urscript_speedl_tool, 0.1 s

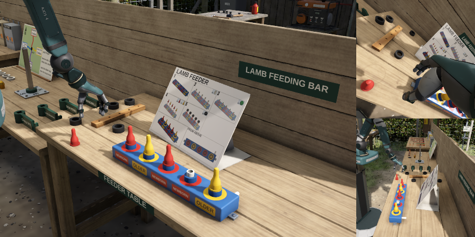R -319 540 1239, -7 100 -6, 79 9 60, 65, tips 15 7 124, 24 87 126, 7 87 126. Base. Camera 698, 0 41 91, 100 -1 0

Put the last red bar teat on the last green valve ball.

speedl(in_tool([0.190, -0.075, 0.077, 0.02, -0.04, -0.53]), a=5)
rq_move(82)
set_thumb([0.000, 0.000, 0.000])
set_index([0.000, 0.000, 0.000])
set_middle([0.000, 0.000, 0.000])
set_base([0.000, 0.000, 0.00])
